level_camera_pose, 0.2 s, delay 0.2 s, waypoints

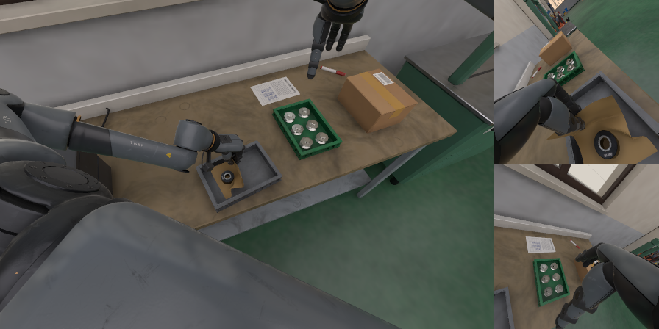R 159 280 445, 0 100 0, 41 0 91, 96, tips 17 -13 122, 29 106 123, 6 107 125, -18 107 121. L -44 625 388, 2 100 2, -88 3 -48, 0, tips 16 -36 125, 24 -52 125, 6 -51 125, -13 -49 122. Camera 1545, 0 86 51, 100 0 0
R540570361500600500541500591096t500500500i500500500m500500500r500500500 L489656347502600502412503452000t500500500i500500500m500500500r500500500

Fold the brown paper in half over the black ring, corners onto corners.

L483657342522597512415525454000t502481494i499510496m500505497r500501499
